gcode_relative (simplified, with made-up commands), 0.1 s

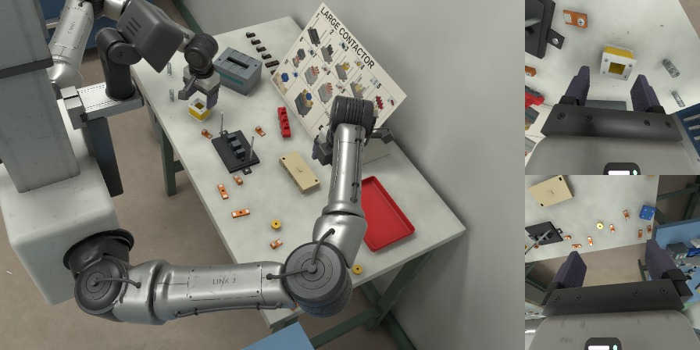R 547 -167 303, 0 0 -100, 0 -100 0, 94. L 452 343 78, 0 -1 -100, -47 88 0, 66. Base. Camera 40 -660 1188, 33 49 -81, 89 -45 9

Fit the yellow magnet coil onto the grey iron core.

T2 G91 G1 X0.1 Y1.1 Z-3.8 A-0.1 B0.1 C-0.3 S65.9
